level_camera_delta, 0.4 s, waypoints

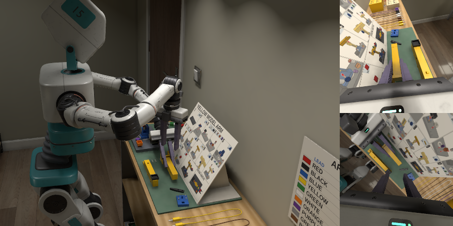R 20 700 1268, 0 100 0, 84 0 -54, 50. L 22 854 1356, 22 68 -70, -96 2 -28, 24. Base. Camera 1706, 1 40 91, 100 -3 0

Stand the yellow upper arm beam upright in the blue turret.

R500500500 L486457533512535467488 B500500500
